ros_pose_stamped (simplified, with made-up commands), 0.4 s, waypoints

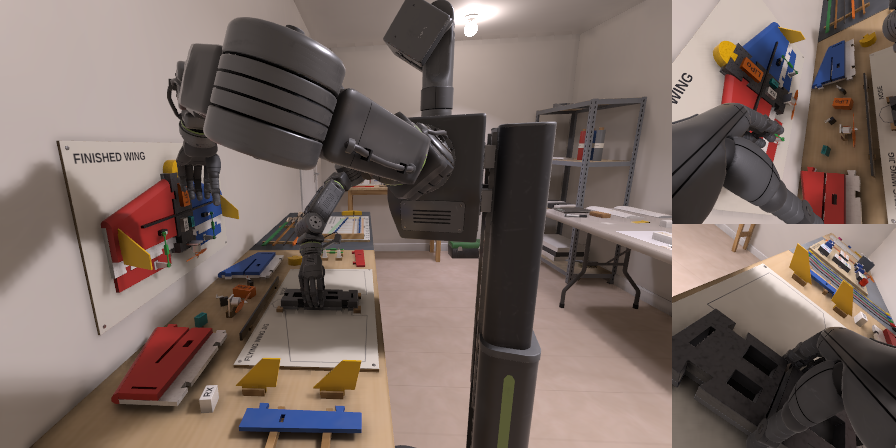R 337 -12 32, -15 -2 -99, -27 96 2, 73, tips 13 -5 105, 17 81 107, 4 78 106, -10 79 102, -23 78 91. L 442 253 342, 0 0 -100, -79 61 0, 81, tips 13 10 103, 18 -89 104, 3 -90 105, -11 -90 102, -24 -88 86. Base. Camera 12 749 426, 33 -92 -23, -94 -33 -3
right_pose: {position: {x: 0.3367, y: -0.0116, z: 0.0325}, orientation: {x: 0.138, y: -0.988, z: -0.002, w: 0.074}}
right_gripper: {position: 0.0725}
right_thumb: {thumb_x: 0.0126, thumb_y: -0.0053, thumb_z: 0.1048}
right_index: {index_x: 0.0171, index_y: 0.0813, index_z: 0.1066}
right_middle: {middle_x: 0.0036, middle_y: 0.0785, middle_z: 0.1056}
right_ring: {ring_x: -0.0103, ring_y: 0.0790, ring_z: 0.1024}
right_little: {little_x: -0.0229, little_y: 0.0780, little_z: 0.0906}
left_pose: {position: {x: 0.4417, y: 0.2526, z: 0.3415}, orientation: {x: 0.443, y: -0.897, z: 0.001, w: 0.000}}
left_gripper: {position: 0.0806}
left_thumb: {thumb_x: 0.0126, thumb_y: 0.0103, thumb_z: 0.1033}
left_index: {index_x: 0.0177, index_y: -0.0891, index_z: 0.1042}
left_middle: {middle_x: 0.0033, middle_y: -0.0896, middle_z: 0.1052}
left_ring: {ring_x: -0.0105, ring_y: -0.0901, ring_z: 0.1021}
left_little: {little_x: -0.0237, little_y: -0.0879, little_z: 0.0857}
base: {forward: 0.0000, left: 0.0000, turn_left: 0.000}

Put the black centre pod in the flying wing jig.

right_pose: {position: {x: 0.3366, y: -0.0116, z: 0.0327}, orientation: {x: 0.138, y: -0.988, z: -0.002, w: 0.074}}
right_gripper: {position: 0.0793}
right_thumb: {thumb_x: 0.0127, thumb_y: -0.0104, thumb_z: 0.1034}
right_index: {index_x: 0.0168, index_y: 0.0883, index_z: 0.1039}
right_middle: {middle_x: 0.0036, middle_y: 0.0848, middle_z: 0.1056}
right_ring: {ring_x: -0.0104, ring_y: 0.0852, ring_z: 0.1024}
right_little: {little_x: -0.0232, little_y: 0.0831, little_z: 0.0887}
left_pose: {position: {x: 0.4417, y: 0.2526, z: 0.3416}, orientation: {x: 0.443, y: -0.897, z: 0.000, w: 0.000}}
base: {forward: -0.0002, left: 0.0001, turn_left: 0.000}
